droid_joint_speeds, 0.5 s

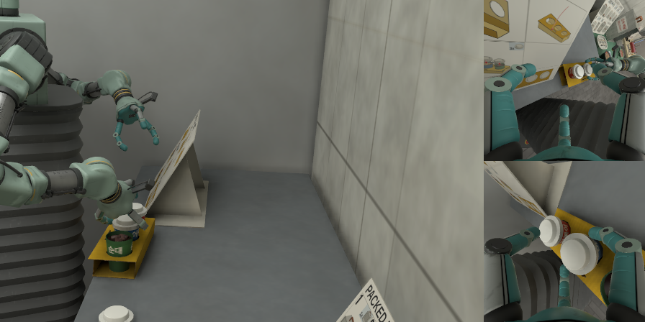R joints -43 54 10 132 -117 45 -53, 277 -261 107, 46 61 -65, -39 -51 -76, 86, tips 0 -51 147, 44 25 146, -45 26 147. L joints 38 44 -51 129 -124 66 -41, 385 23 229, 13 -81 -57, -4 -58 81, 98, tips 0 57 147, 49 -28 147, -49 -28 147. Torso joints 470. Base. Camera -74 -1619 683, 42 86 -29, 91 -42 6

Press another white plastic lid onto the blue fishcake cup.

[0.01, 0.00, -0.01, 0.00, -0.01, 0.00, 0.00, 0.46, 0.000, 0.004, 0.000, -0.005, -0.003, 0.000, 0.004, -0.003, 0.000, 0.00, 0.00, 0.00, 0.00, 0.00, 0.00, 0.00, 0.31, 0.000, 0.000, 0.000, 0.000, 0.000, 0.000, 0.000, 0.000, 0.000, 0.000, 0.000, 0.000, 0.000]
